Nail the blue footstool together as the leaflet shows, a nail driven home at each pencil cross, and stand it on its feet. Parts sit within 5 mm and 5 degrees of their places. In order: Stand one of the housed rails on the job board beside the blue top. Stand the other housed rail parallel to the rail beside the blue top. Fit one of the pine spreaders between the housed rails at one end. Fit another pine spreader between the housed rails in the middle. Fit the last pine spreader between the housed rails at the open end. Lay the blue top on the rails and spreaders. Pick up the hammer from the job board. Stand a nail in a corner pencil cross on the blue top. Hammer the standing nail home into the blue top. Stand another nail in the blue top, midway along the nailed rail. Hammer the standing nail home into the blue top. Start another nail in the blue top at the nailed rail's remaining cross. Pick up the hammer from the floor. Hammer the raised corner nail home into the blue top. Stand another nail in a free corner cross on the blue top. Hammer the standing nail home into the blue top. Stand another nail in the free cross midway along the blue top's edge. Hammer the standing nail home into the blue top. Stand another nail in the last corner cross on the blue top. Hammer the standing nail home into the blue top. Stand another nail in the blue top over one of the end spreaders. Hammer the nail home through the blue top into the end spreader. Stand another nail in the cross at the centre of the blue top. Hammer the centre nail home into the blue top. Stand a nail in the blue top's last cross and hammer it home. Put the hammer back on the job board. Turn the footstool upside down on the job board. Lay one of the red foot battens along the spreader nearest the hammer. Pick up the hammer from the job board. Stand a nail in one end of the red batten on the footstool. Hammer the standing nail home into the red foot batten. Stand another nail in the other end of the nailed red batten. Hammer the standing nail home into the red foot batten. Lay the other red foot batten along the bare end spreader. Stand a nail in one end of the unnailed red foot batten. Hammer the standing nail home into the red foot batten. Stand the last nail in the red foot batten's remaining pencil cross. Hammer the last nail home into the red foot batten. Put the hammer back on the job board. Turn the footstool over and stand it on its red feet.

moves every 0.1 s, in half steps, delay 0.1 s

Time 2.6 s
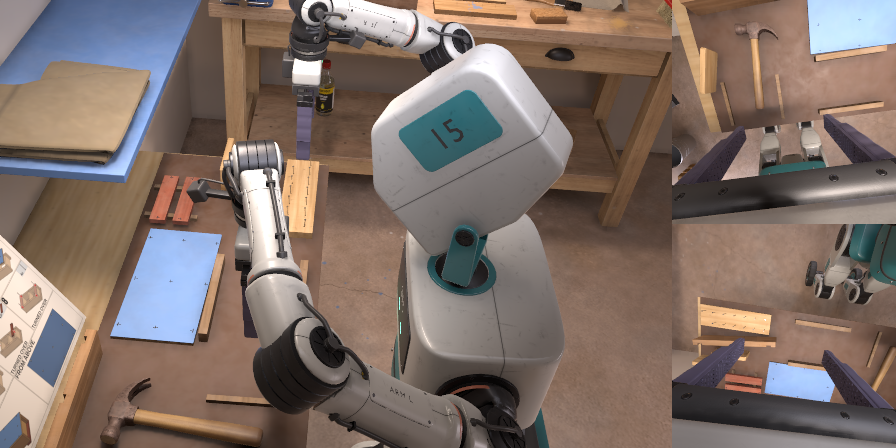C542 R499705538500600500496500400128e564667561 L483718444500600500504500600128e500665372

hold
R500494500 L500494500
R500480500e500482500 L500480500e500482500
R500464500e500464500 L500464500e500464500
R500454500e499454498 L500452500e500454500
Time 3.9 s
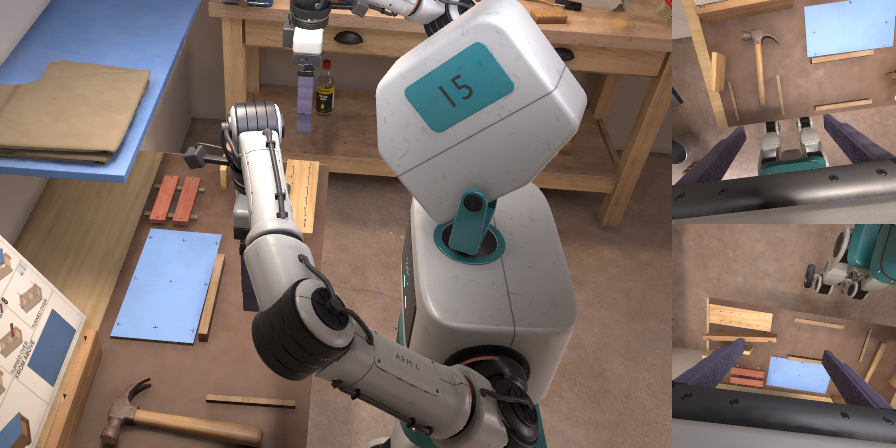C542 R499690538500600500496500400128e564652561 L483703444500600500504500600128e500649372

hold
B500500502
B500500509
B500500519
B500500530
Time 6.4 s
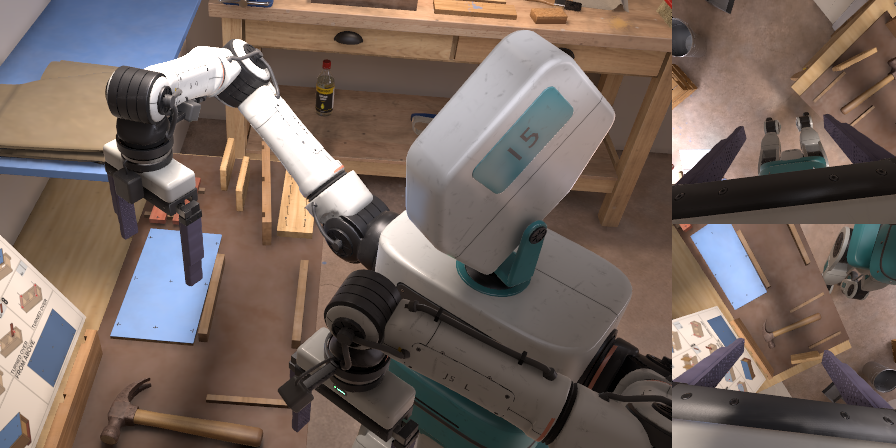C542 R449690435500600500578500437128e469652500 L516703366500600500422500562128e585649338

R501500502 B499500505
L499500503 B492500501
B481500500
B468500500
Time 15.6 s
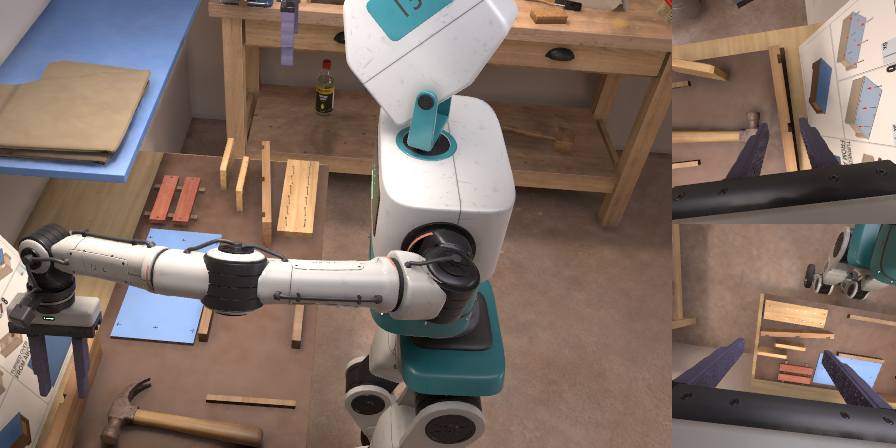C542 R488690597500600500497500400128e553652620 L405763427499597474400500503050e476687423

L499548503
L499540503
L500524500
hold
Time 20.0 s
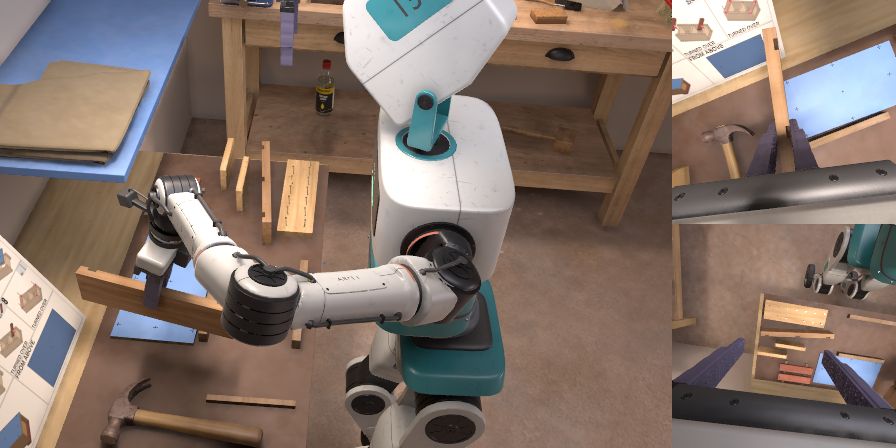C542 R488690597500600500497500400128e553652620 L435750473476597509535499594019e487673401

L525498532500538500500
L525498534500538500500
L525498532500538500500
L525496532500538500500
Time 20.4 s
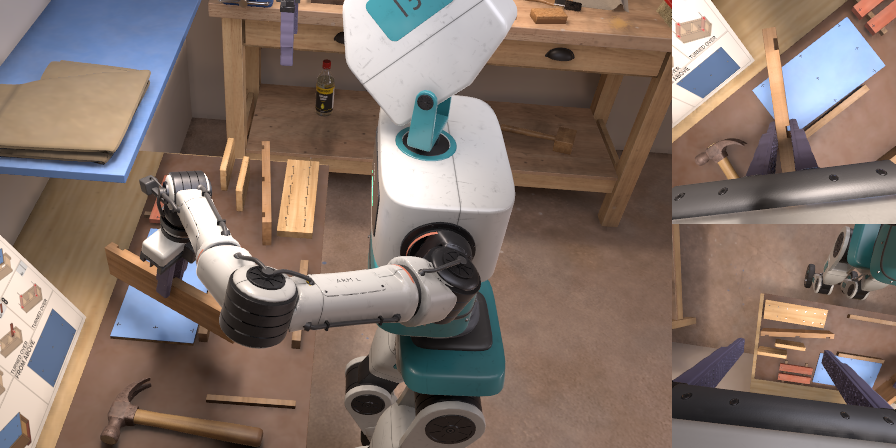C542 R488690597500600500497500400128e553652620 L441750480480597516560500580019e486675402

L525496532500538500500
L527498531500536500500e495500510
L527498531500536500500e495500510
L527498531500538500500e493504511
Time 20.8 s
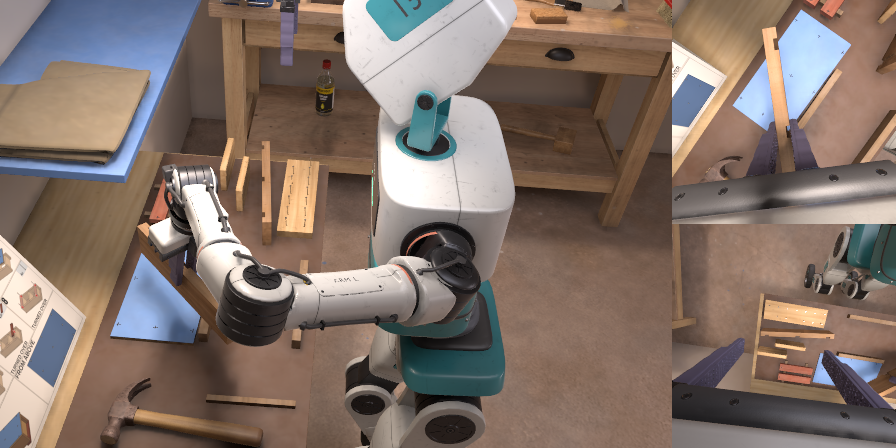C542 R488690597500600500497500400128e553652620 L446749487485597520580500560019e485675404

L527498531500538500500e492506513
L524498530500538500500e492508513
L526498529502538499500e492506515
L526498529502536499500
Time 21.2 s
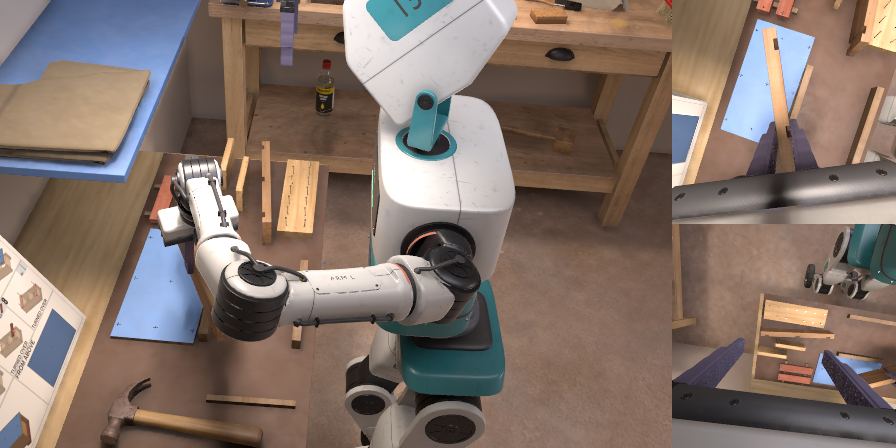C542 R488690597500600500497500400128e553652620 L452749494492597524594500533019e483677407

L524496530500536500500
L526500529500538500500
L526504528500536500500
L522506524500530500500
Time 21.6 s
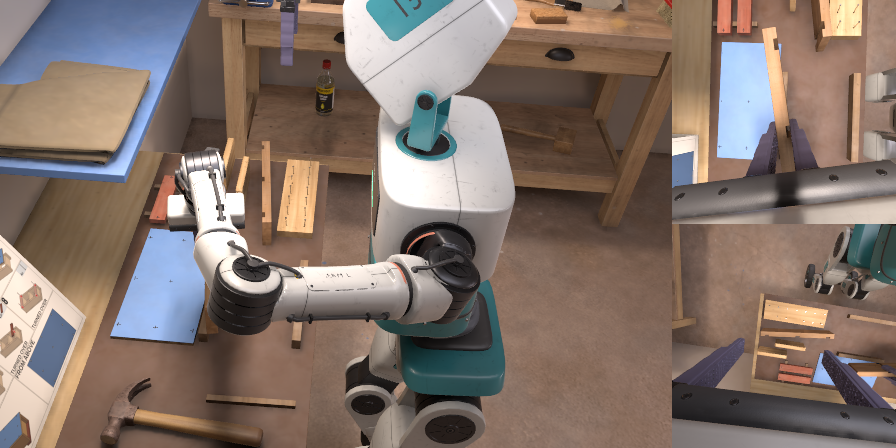C542 R488690597500600500497500400128e553652620 L458750500499597525600500506019e481679411

L516508518500522500500
L507506510500512500500
hold
hold
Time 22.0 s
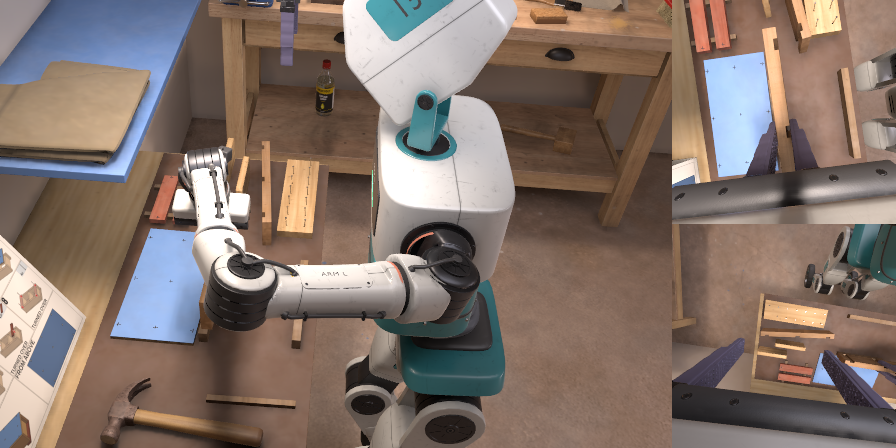C542 R488690597500600500497500400128e553652620 L460751503502597525600500495019e480681414

hold
hold
L504516499
L506538500
L507556502503500501500e496522499
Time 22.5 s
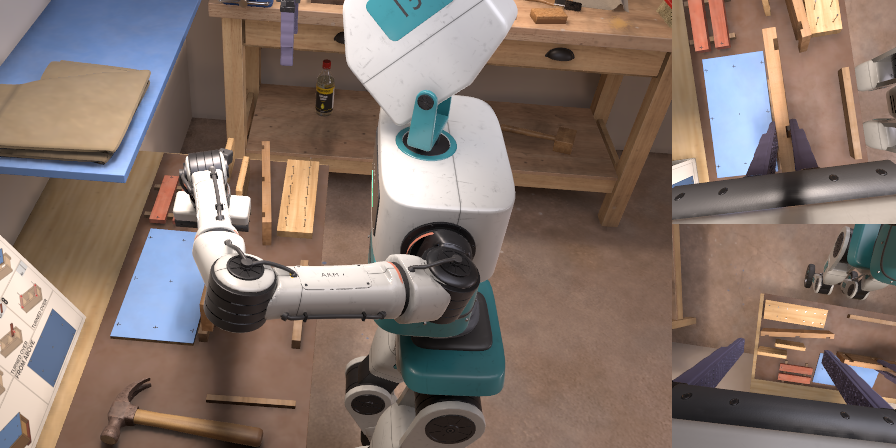C542 R488690597500600500497500400128e553652620 L460755503501597525600500495019e479683414

L507562502e496524499
L504556499e496522501
L500546500
L496534501
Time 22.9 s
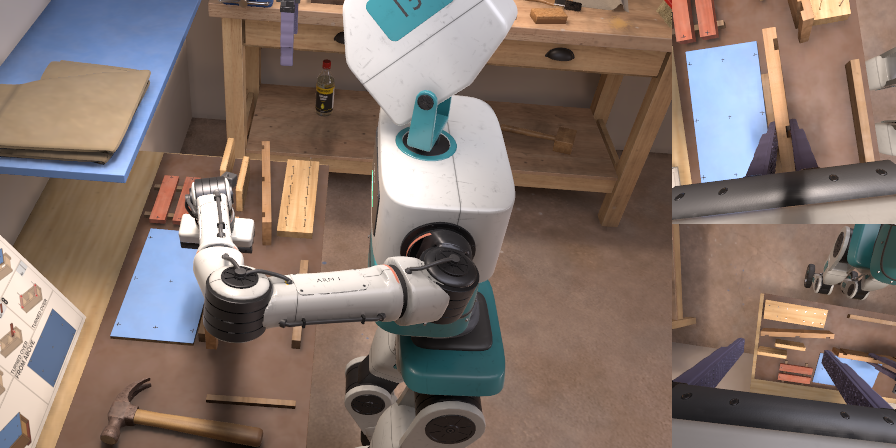C542 R488690597500600500497500400128e553652620 L461767503501596526600500495019e478688414

L494524500
L496518499
L497518499500500500524
L498512501
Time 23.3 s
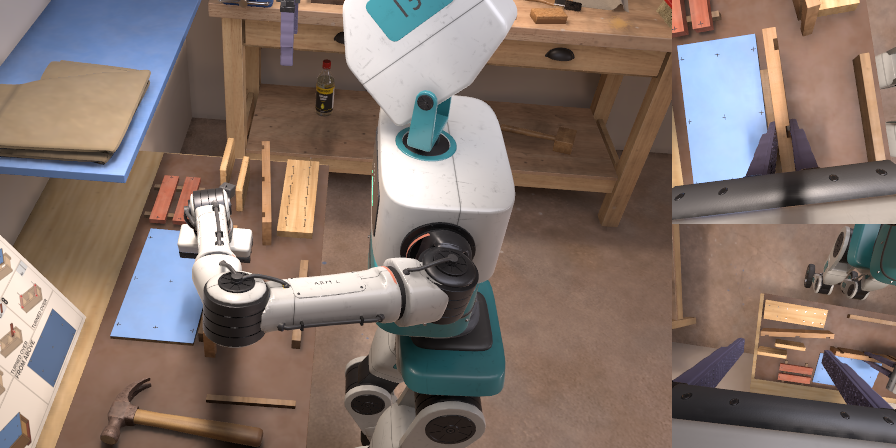C542 R488690597500600500497500400128e553652620 L460773503501597526600500495019e478691414

hold
L500500500
hold
hold
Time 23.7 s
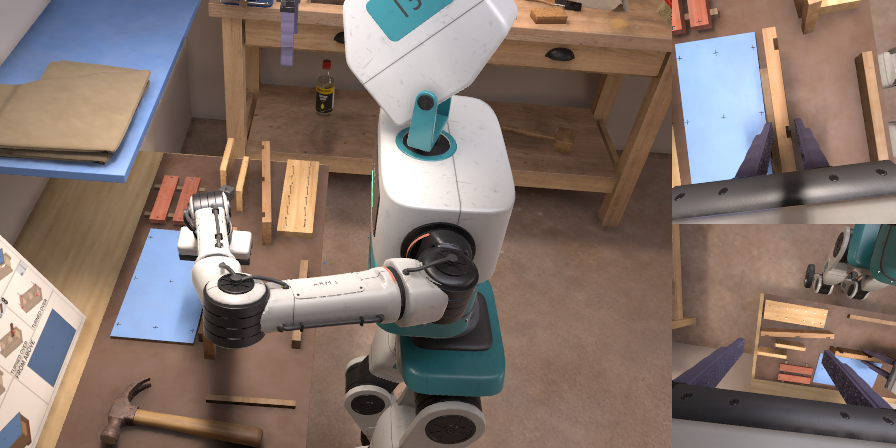C542 R488690597500600500497500400128e553652620 L460773503501596526600500495043e478691414

hold
hold
L500476500
L499450498
L499430492
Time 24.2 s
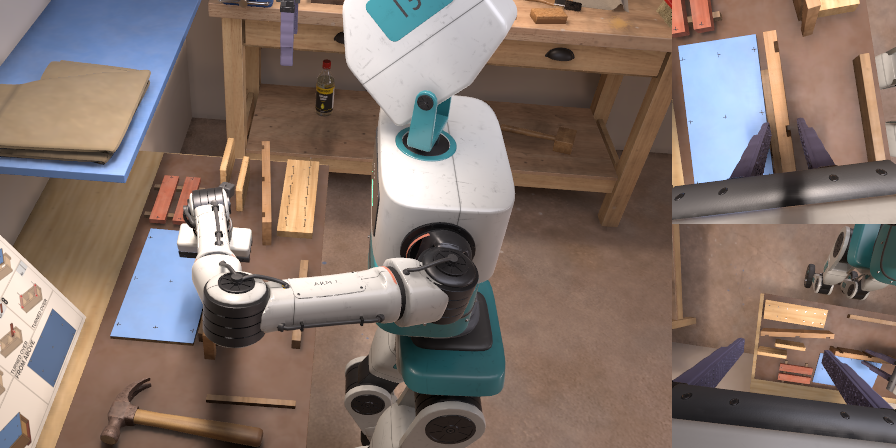C542 R488690597500600500497500400128e553652620 L460768503501596526600501495043e478688414

L500426479e514462477
L498444448e523470453
L497468417e533488426
L497480398e542500415
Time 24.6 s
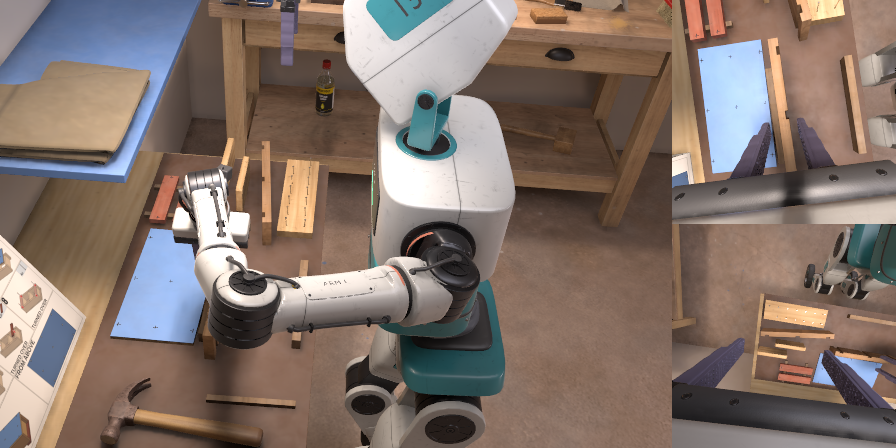C542 R488690597500600500497500400128e553652620 L460756492501596526600501495043e483683403

L496484396e547504418
L497484398e551506423
L495484399e553506431
L495484399e557504436
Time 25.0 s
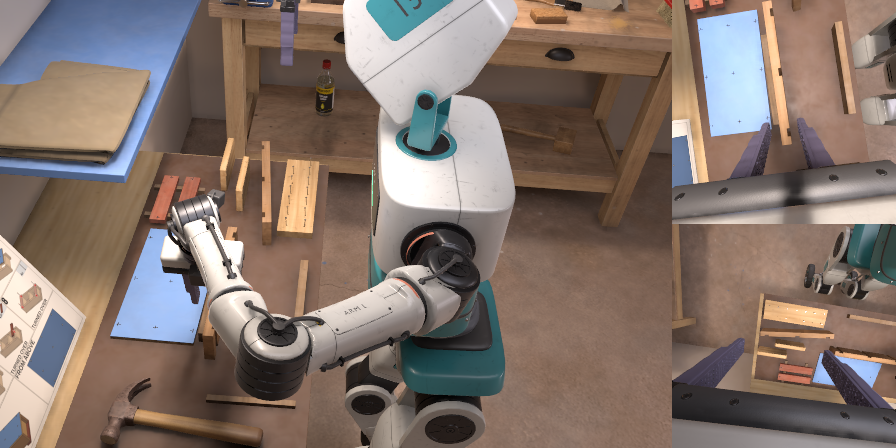C542 R488690597500600500497500400128e553652620 L459752470501596527600501495043e495684386

L499484404e557506442
L498486421e546506458
L498490440e531506473
L498496467e517502486
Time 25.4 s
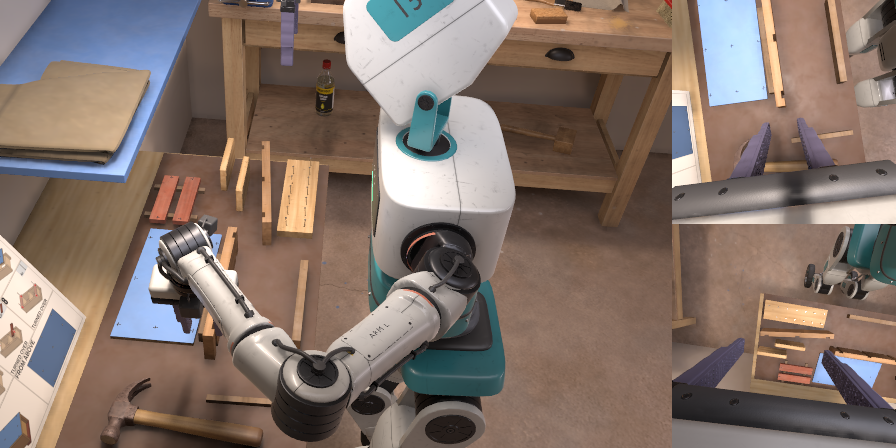C542 R488690597500600500497500400128e553652620 L458749452501596527600501495043e505685376

L499500490
hold
hold
L500500500
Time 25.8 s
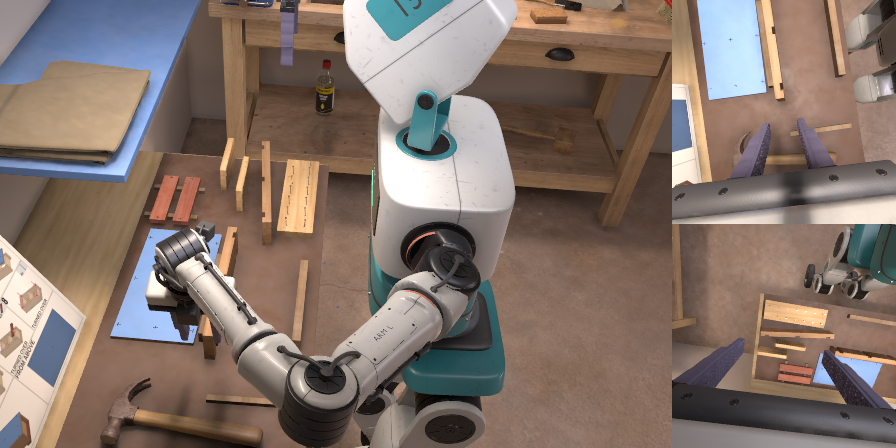C542 R488690597500600500497500400128e553652620 L458749451501596526600500495043e506685375

R501500502
R502502506500504500500
R504506511500510500500
R505510517498514501500
R507514521498518501500e518512509
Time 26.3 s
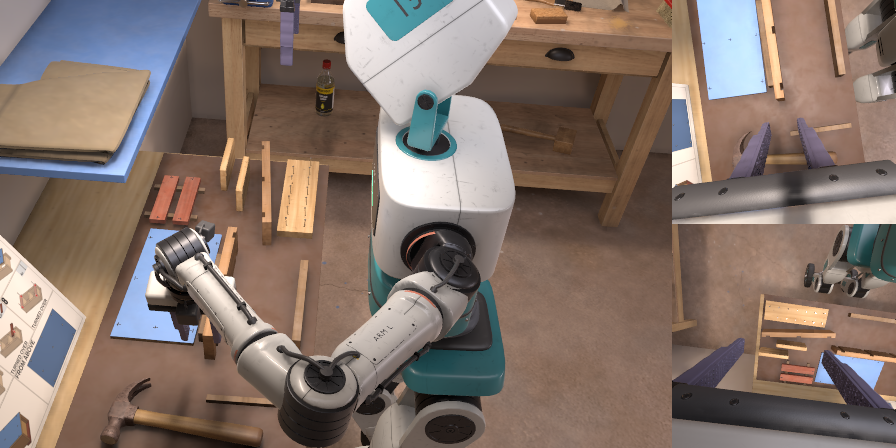C542 R489691599499600500492500400128e555654621 L458749451501596526600500495043e506685375

R510520526498522501500e521514508
R511524528496524501500e523520512
R512528532496528501500e523524514
R513532534496532499500e524528516
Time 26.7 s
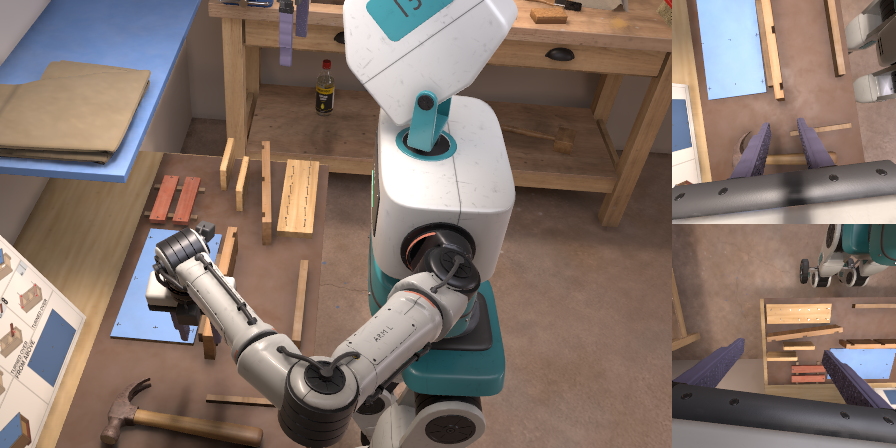C542 R491695604498600497475497403128e560658624 L458749451501596526600500495043e506685375

R512540532493534498500e522534516
R512546530493534498500e521538519
R513552527493536498500e521542519
R511556522492536496500
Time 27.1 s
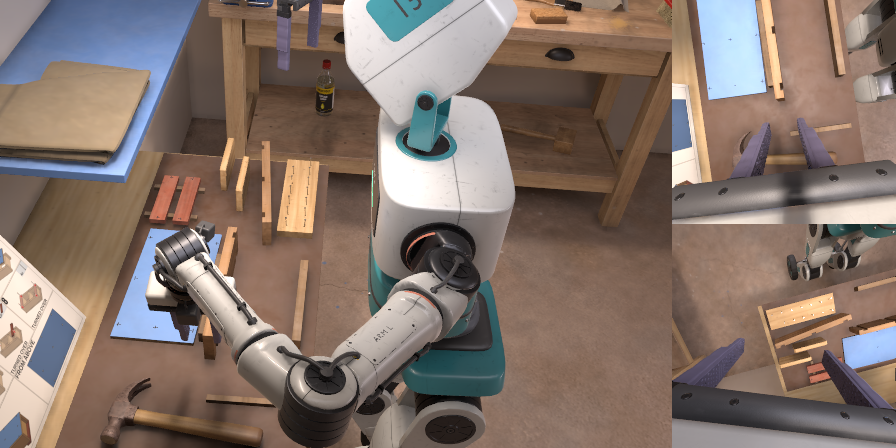C542 R494704611498600492451492413128e564667628 L458749451501596526600500495043e506685375

R507562515492536494500
R502566508492536494500
R500568500491534492500e499552515
R497570490491532492500e490558516
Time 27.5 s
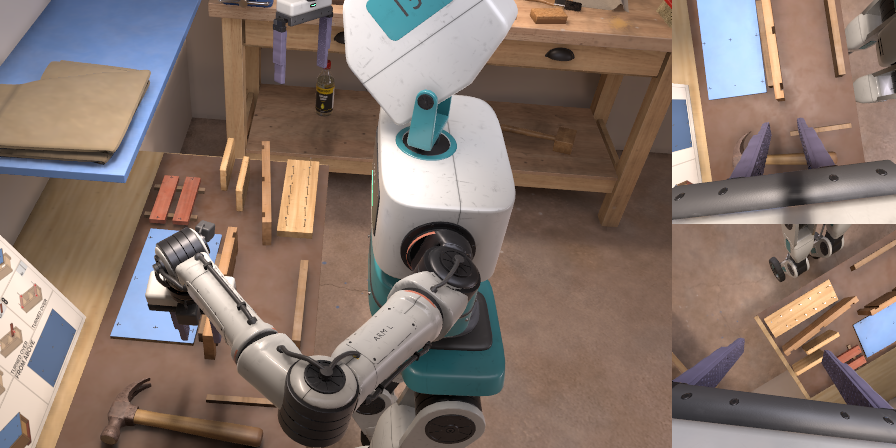C542 R495718614498599486428489431128e566678632 L458749451501596526600500495043e506685375

R490570480493530492500e483556514
R485568471495528491500e476554512
R485566465496524489500e468552510
R480562458497522490500e463546510
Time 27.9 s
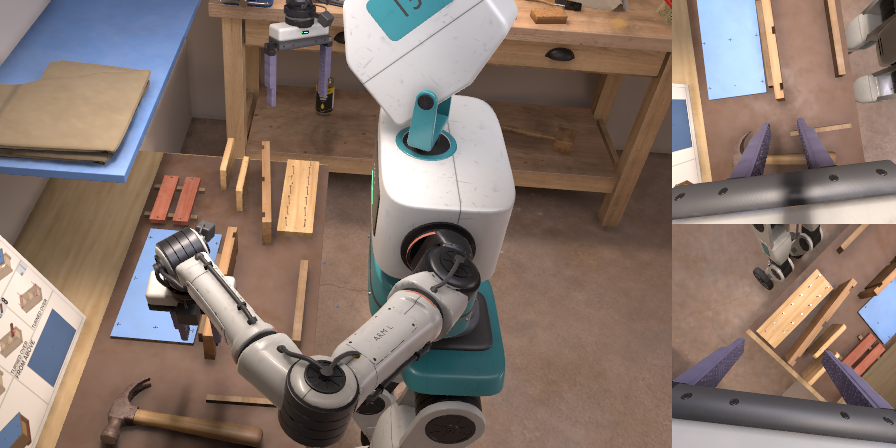C542 R492734609502598481414491449128e561690634 L458749451501596526600500495043e506685375

R477558453499520492500e460538506
R477552448504516492500
R479546446506516492500
R477540447506514494500e449518497 Le501500502
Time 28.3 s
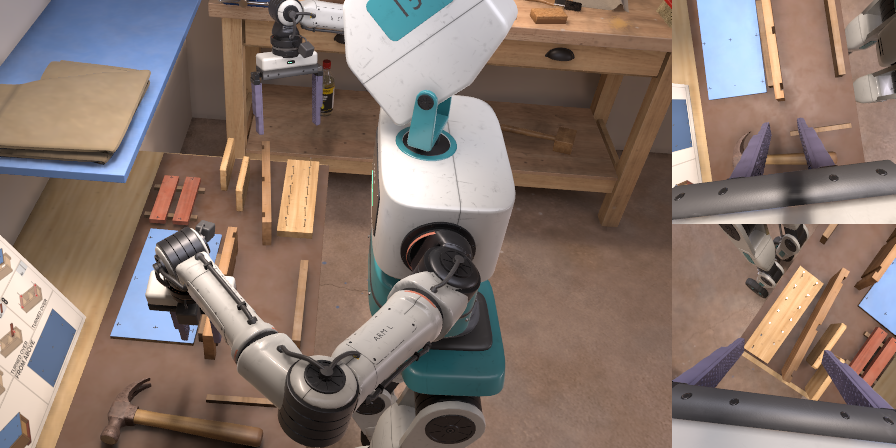C542 R488746598506598481408498462128e551698635 L458749451501597526600500495043e506685375

R478536450509512495500e450506495 Le502500499
R479530452514512498500e446498496
R482526457516512497500e449496491 Le502498499
R484520463515510500500e453490492
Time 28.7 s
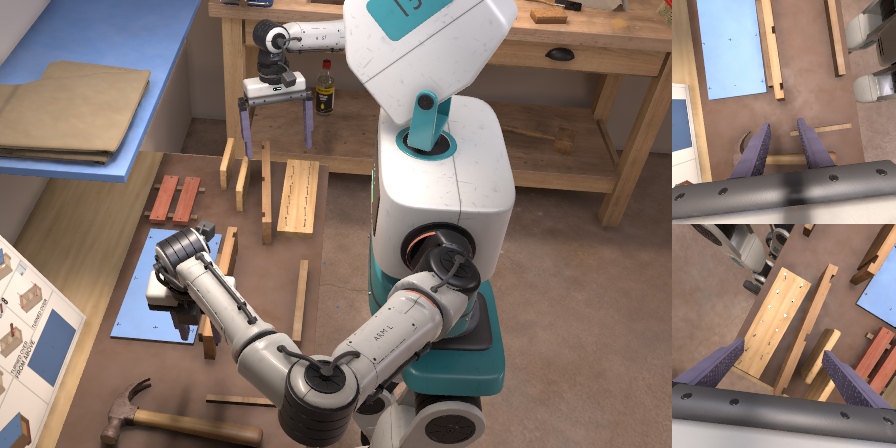C542 R483753588508599489404505471128e540699633 L458749451501597526600500495043e506685375

R487518471518510503500e457484489 Le502496499
R488514476518510505500e460480487
R490510482518508505500e465478488 Le498508501
R492508488516508505500e469474487
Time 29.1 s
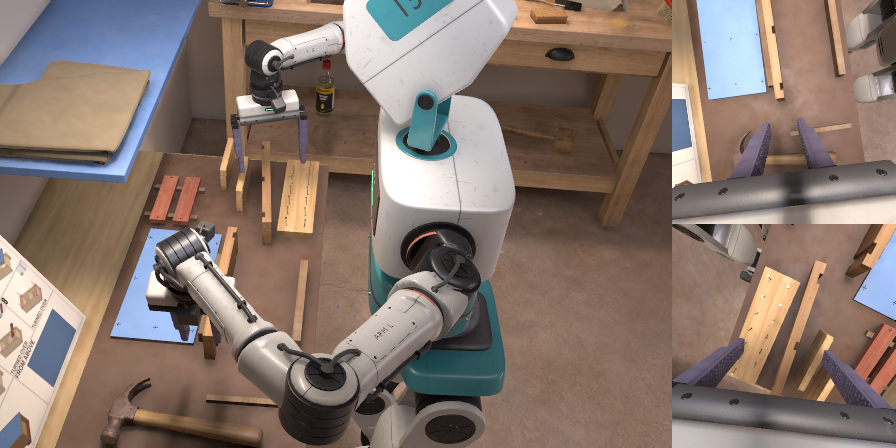C542 R480757582506600502402506480128e530694630 L458749451501597526600500495043e506685375

R492506494516508505500e473472488
R491502499516508505500e475474489
R494502502514508506500e479474488
R495502504514508506500e482476489
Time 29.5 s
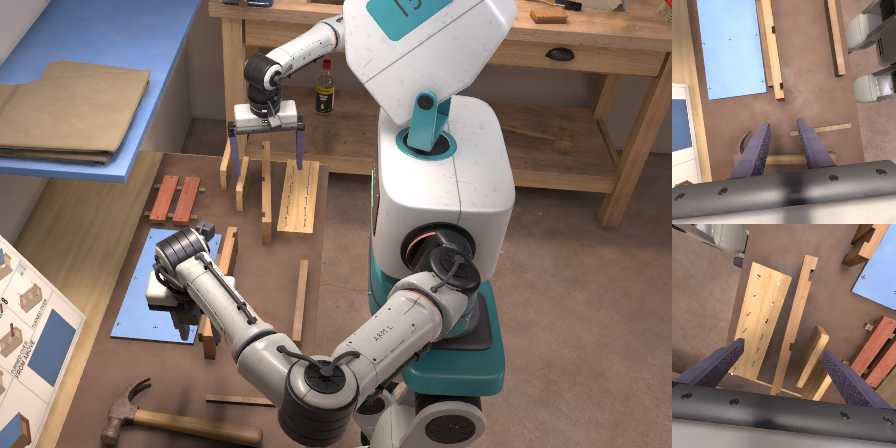C542 R478758581503599514401505486128e525689628 L458749451501597526600500495043e506685375

R495500506513506507500e486476490
R496498508510504505500
R496498508508504504500e494484494
R499500504507504502500
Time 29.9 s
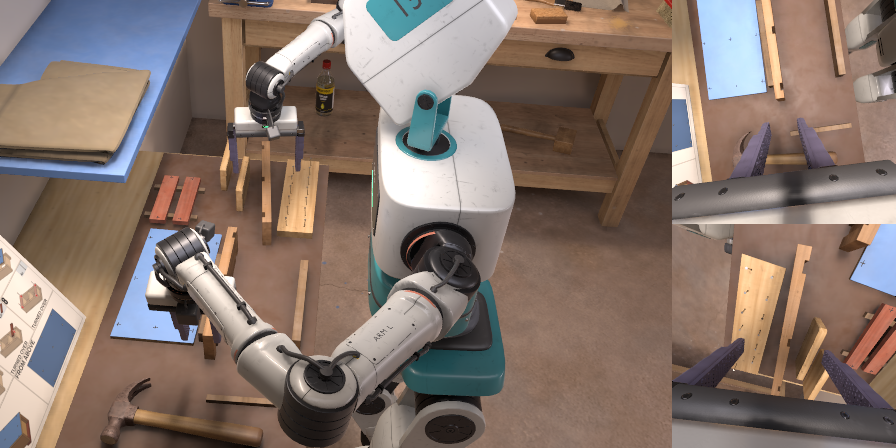C542 R477758582499597523400501491128e523684626 L458749451501597526600500495043e506685375

R499498503505502503500
hold
hold
R500500500500500500460
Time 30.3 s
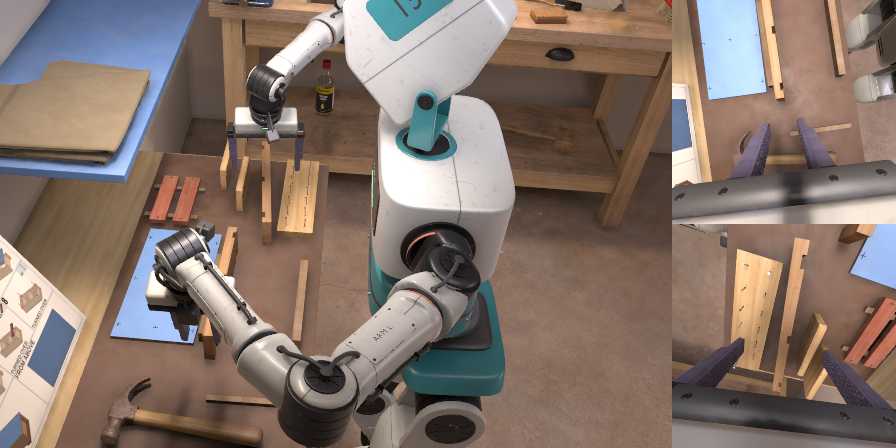C542 R477758582498597526400500493128e522684626 L458749451501597526600500495043e506685375

R500500500500502500460
R500500500500502500460
R500500500500500500460
R500500500500500500460
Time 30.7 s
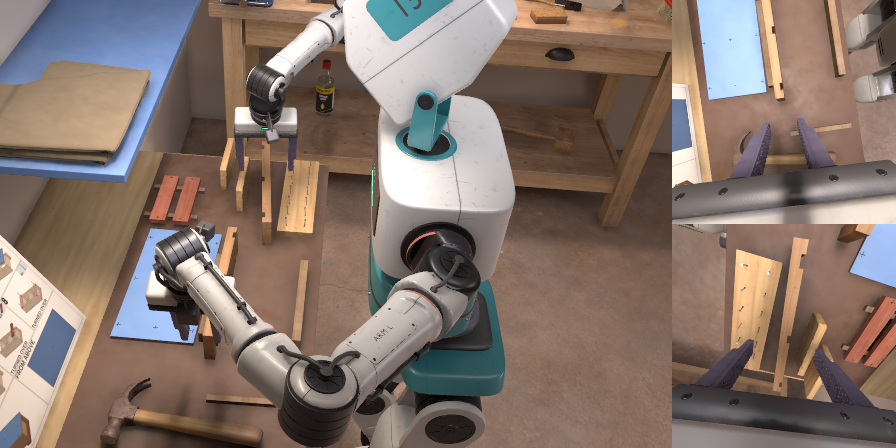C542 R477758582498597526400500493088e522684625 L458749451501597526600500495043e506685375

R500500500500500500460
R500500500500500500460
R500500500500500500468
hold
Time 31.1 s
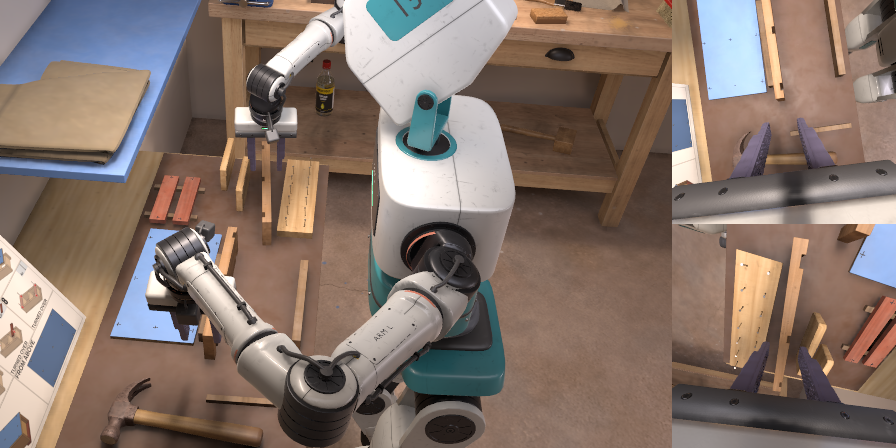C542 R477758582498597526400500494035e522684625 L458749451501596526600500495043e506685375

hold
R500520500
R500540500500498500500
R500550500e493510498
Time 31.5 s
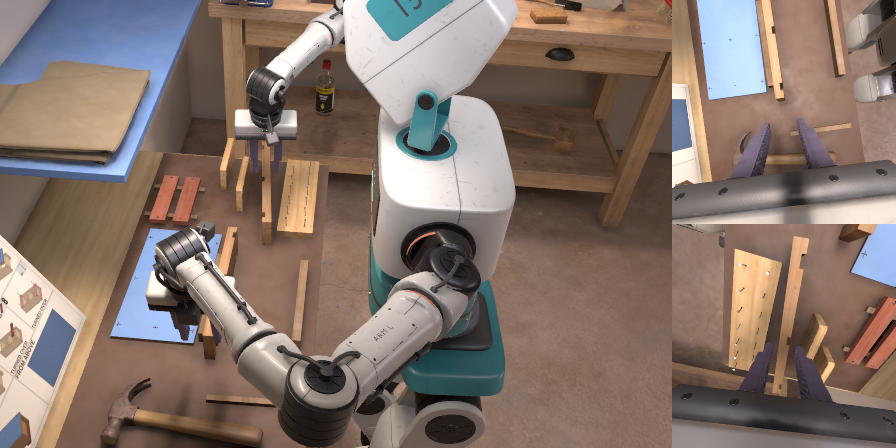C542 R477762582498597526400500493036e521685625 L458749451501596526600500495043e506685375

R498552501e494508500
R498548501
R500540500
R500524500
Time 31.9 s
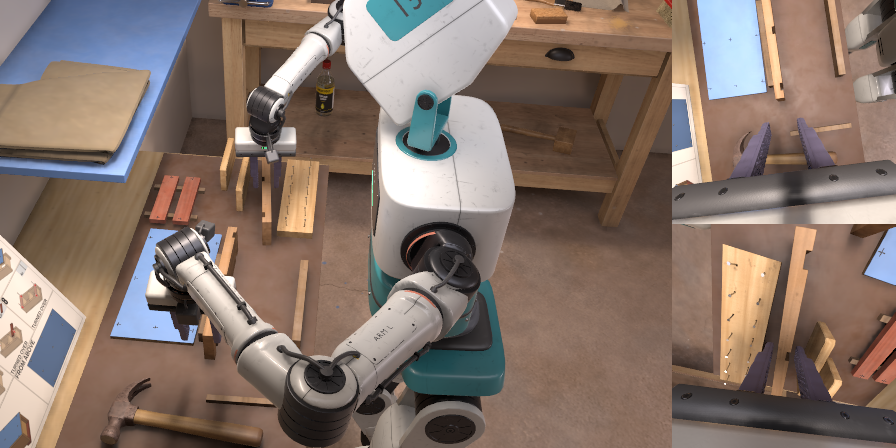C542 R477772583498597526400500493036e519688625 L458749451501597526600500495043e506685375

hold
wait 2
R500498500500500500465
hold
R500500500
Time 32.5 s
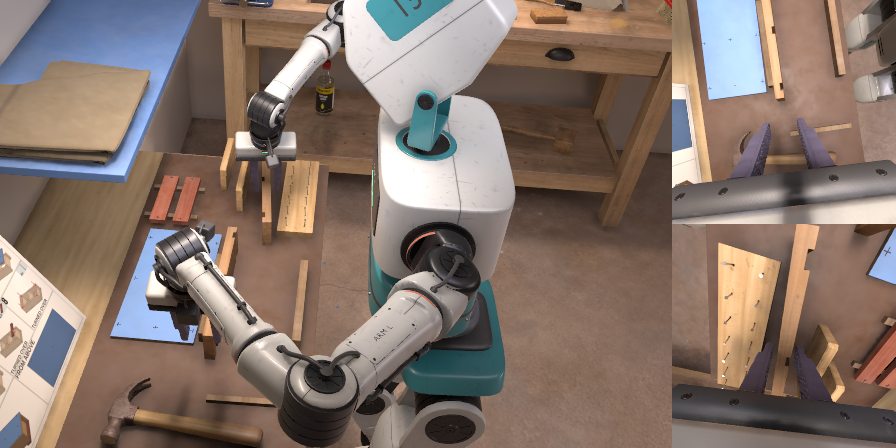C542 R477773583498597526400500493036e519688625 L458749451501597526600500495043e506685375

hold
hold
hold
R500488500
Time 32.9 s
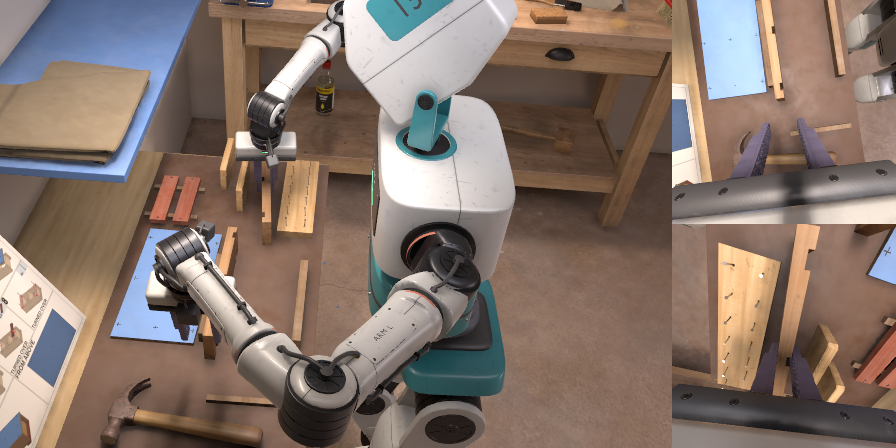C542 R477773583498597526400500493020e519688625 L458749451501596526600500495043e506685375

R500464500
R499436498
R501414496
R504412480500502500500
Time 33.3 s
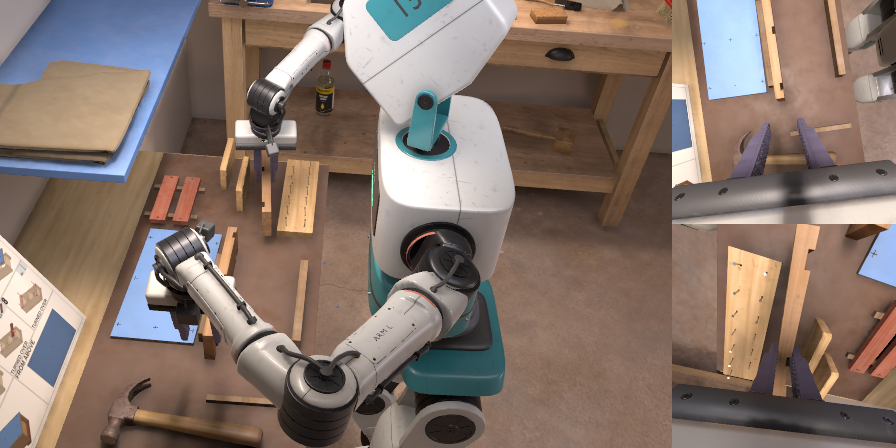C542 R477761582498597526400500493020e521685625 L458749451501597526600500495043e506685375

R510430451e476460478
R516458426500502500500e451460459
R521480407500504500500e437464449
R523494400500504500500e429466436
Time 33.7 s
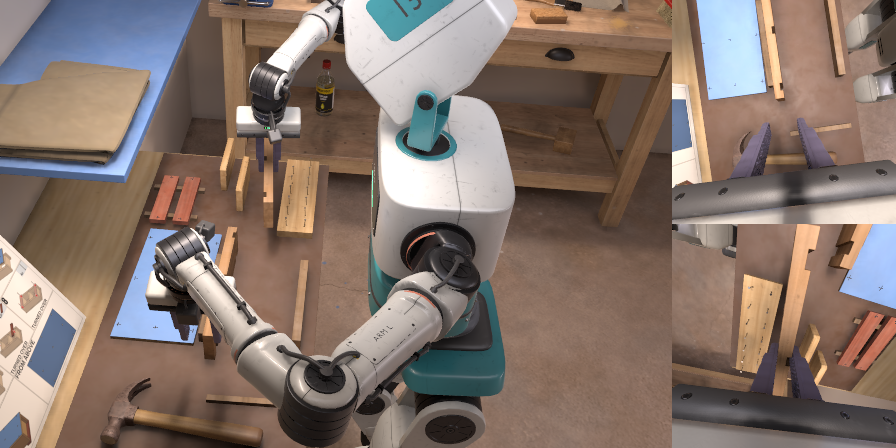C542 R480750568498597526400500495020e513676618 L458749451501597526600500495043e506685375

R524498398500504500500e429470428
R524498396498504501500e435472420
R524498396497504499500
R522496397497504499500
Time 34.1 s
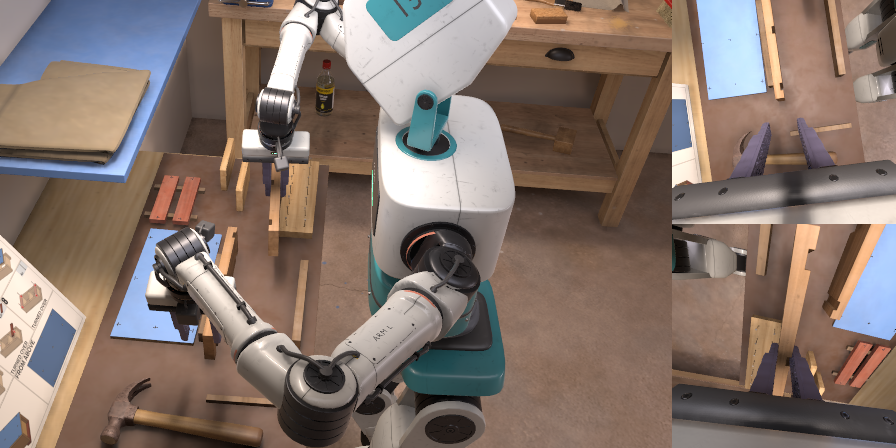C542 R485750545499596526400500498020e498670600 L458749451501597526600500495043e506685375

R522496397498504501500
R524498396498504501500
R524498396498504501500
R522498397498504501500e474488397
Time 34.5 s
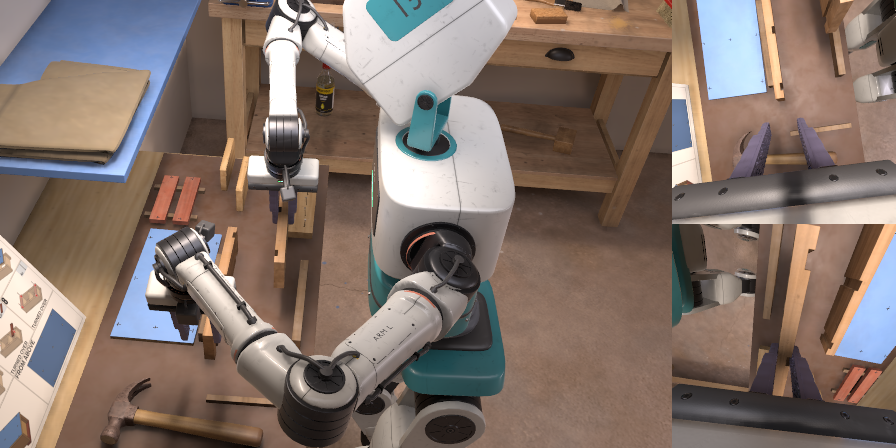C542 R491749523500597526400499502020e488668578 L458749451501597526600500495043e506685375

R520496399498504501500e482490399
R520500412e489498411
R516508432498502501500e493506431
R509512457e497506457
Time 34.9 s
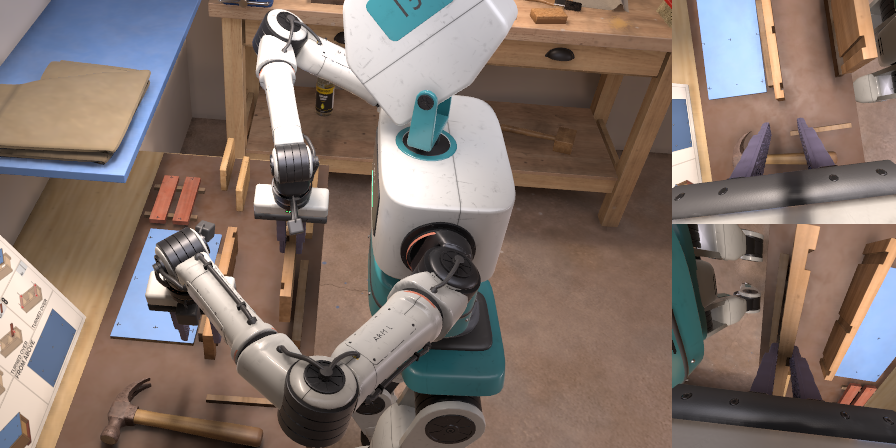C542 R495750504500597526400499504020e485667559 L458749451501597526600500495043e506685375

R503506482
hold
hold
hold
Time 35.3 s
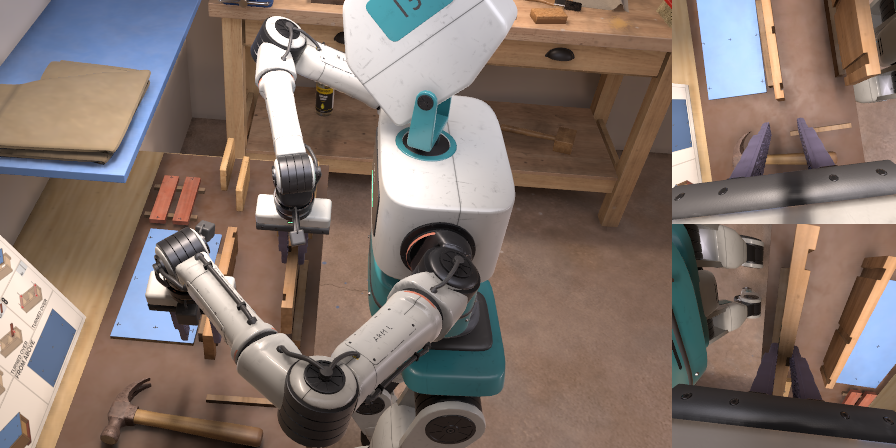C542 R495751502500597525400499504020e485667557 L458749451501597526600500495043e506685375

R497518499501502497500
R495540497
R493556498
R493560498
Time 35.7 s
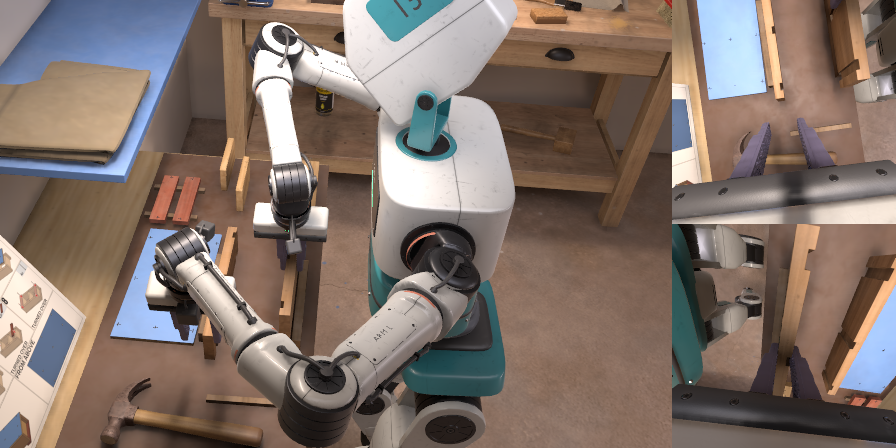C542 R494759501502597526400501505020e483672555 L458749451501597526600500495043e506685375

R497556497
R499546498500500500500
R504534499
R506524500
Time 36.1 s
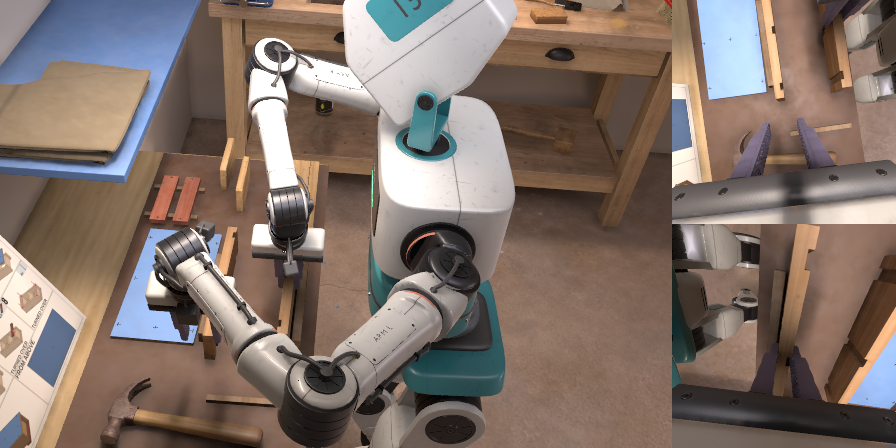C542 R494769501502596526400501505020e481677553 L458749451501597526600500495043e506685375

R506520500
R504518501500500500524
R502510499
hold
